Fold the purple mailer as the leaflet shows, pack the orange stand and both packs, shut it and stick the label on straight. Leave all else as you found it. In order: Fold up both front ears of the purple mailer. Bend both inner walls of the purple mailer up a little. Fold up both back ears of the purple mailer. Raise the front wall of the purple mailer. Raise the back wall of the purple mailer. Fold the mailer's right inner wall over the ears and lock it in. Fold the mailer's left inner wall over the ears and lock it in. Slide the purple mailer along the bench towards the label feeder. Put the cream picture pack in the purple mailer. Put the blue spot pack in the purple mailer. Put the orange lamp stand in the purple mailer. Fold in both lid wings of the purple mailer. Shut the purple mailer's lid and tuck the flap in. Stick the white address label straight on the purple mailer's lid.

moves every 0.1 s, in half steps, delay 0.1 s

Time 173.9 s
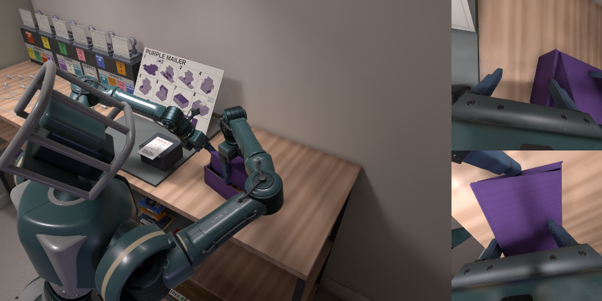C538 R514692473507599507571490569085e527641396 L489697502552583521568474431096e389638507

hold
hold
hold
R493508495495502505525
R488510492493506507500
R486514491491506508500
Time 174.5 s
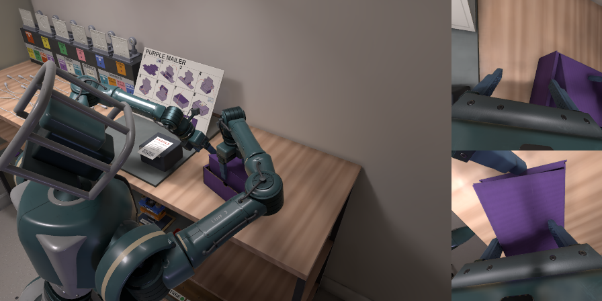C538 R512692472505600505573493568092e527641396 L489697502552583521568474431097e389638507

R488516490491502508500
R493516493490500510500
R495516495490500512500
R498516498488500513500 L500502502
R498516498488500513500
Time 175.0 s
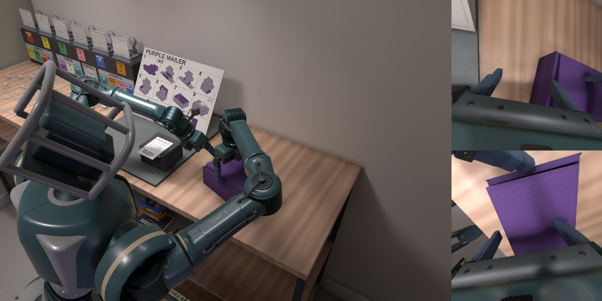C538 R510694470498600499574502567110e526644398 L489697502552583521568474431096e389638507

R498514498
hold
hold
R500492498 L482476493504506507500
R500472498497500505460 L463450487507512513483
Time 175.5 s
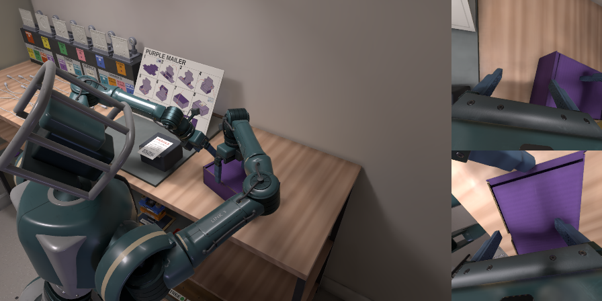C538 R510695470495600496574506567110e526644399 L489697502552583521568475431097e388637507

R509448494501500504460 L449438488506514511500
R522440487507500503460 L443448491504516507500
R546452474516502501460 L451466502506522509500
R564470463524502499460 L463478508507530513500
R575480456527504501460 L467484511507534515500
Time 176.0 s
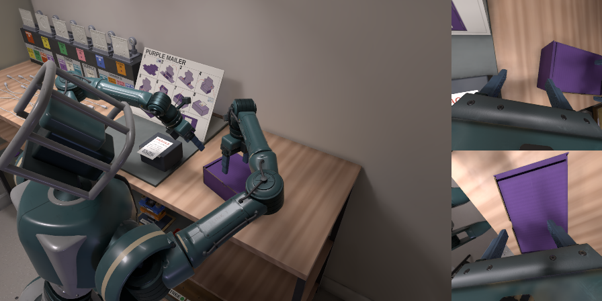C538 R516683466494600503575503566073e532640388 L476685501547587518557486419080e376634506

R575480456527502501460 L468484513509534513500e474496495
R573480459527502501460 L468486513509534513500
R569480459527502501460 L468486513507536513500
R544488475516502501500 L468488513507536513500
R516496491 L466488513506536511500
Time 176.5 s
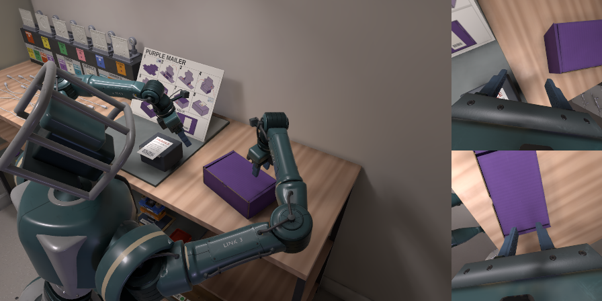C538 R535678455493596528576487563028e540643366 L467681504540591509529497404080e370634505

L466490513506536509500
L466492515506536509500
L468492513504538509500
L467492511504538509500
L468494513504538509500
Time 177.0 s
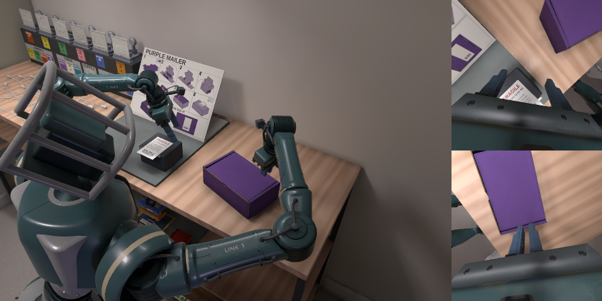C538 R536678455493596528576487563011e540643366 L458678507534594501496503400080e365636504

L468496513504536507500
L468496513504536507500e485500497
L466496513504538507500
L466496511501538506500
L467500509501534504500
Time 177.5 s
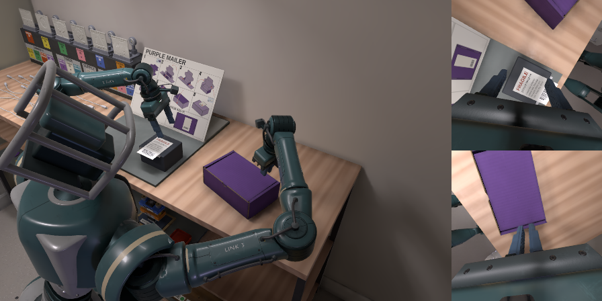C538 R536677455493596528576487563011e540643366 L449677510526596494462504408080e361638504

L465510491506526501500
L463520471512516498500
L462526453513508493500
L465528448513502491500
L478520464509500494500
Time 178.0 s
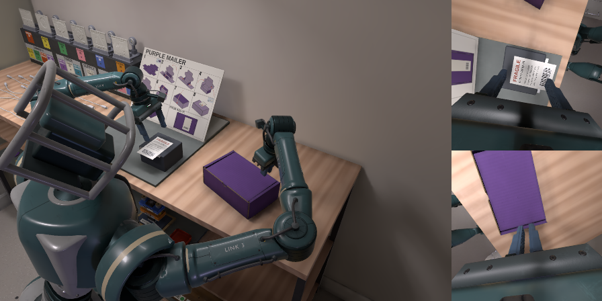C538 R536678455493596528576487563011e540643366 L440681504527596497447512416080e350643501

hold
hold
hold
hold
hold
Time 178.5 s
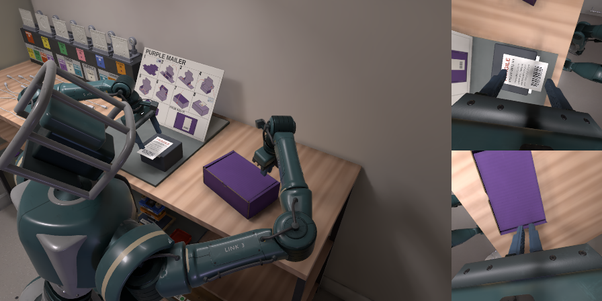C538 R536678455493596528576487563011e540643366 L438683501529596499447515417080e349644500

R498498500
R498498498
R498498498
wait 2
L498514498
L498528498
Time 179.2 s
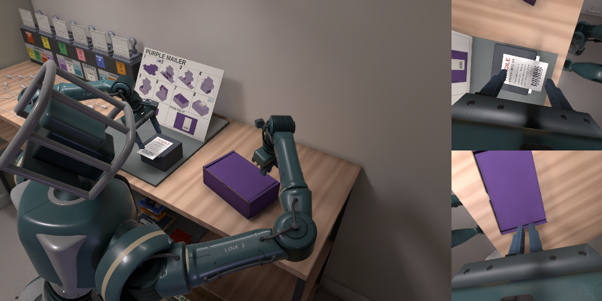C538 R536677455493596528576487563011e540643366 L438683501529596499447515417080e348644500

L498534498
L500534498500498498500
L499534496
L499532496
L500516502
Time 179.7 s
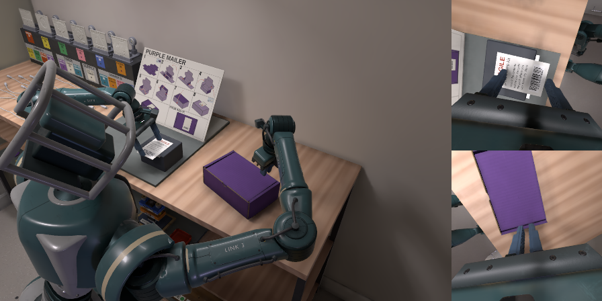C538 R536677455493596528576487563011e540643366 L438692500530596499448516416080e347648500

L503502505
L504494507
L504492507
L506492507
L505492503
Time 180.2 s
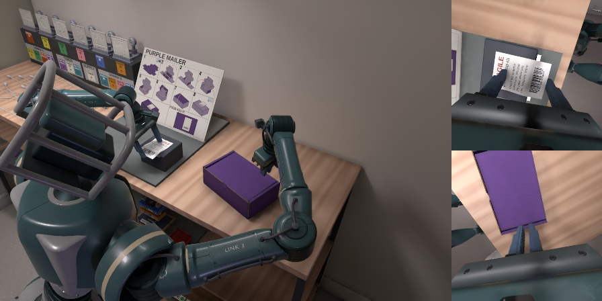C538 R536677454493596528576487563011e540643366 L438692501530596499448516416080e348647500

L503490504
L503490505
L506490507498500500500e506488501
L506492507496500501500
L506492507496500503500
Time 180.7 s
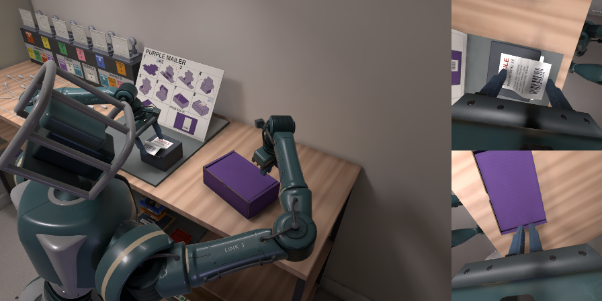C538 R536677455493596528576487563011e540643366 L439690503529596498448515416080e349645501

L504494509496500503500
L503496505
L500498502
hold
hold
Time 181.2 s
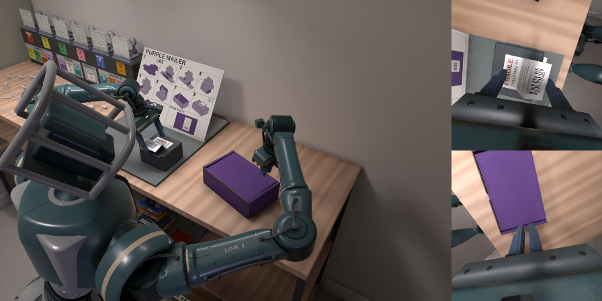C538 R536677455493596528576487563011e540643366 L440688504528596496447512416080e350645501

L500490502
L500480502
L503476504
L503476504
L503478504
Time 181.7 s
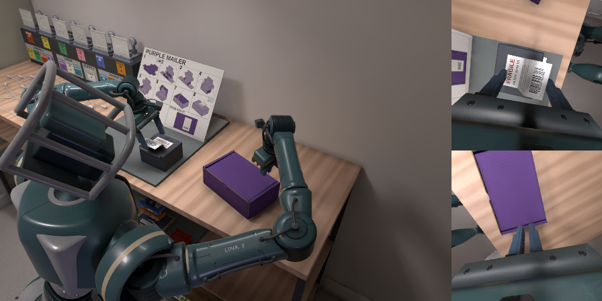C538 R536677454493596528576487563011e540643366 L440685505528596497448512416080e351643501

L502480502
L502486502
L500490502
L500494502
hold
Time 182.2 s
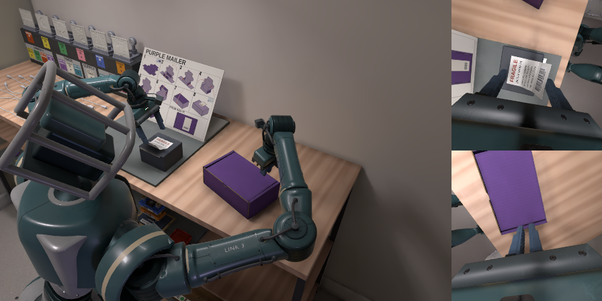C538 R536677455493596528576487563011e540643366 L441680505528596497447512416080e352642501

hold
hold
hold
hold
L500502498
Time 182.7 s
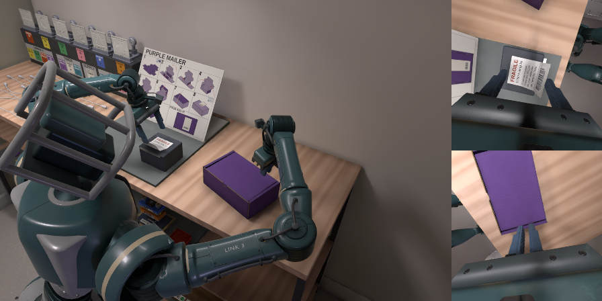C538 R536677455493596528576487563011e540643366 L441680505528596497447512416080e352642501

hold
hold
hold
L503504505
L506510511498500500500
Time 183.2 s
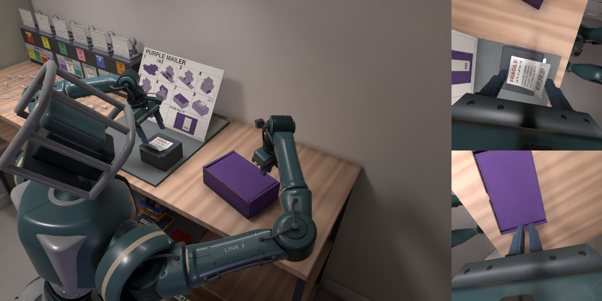C538 R536677454493596528576487563011e540643366 L441681505528596497448512416080e352642501

L506514511496500503500
L506514509496500503500
L504514507495500503500
L503516504495500503500
L503516504496500503500
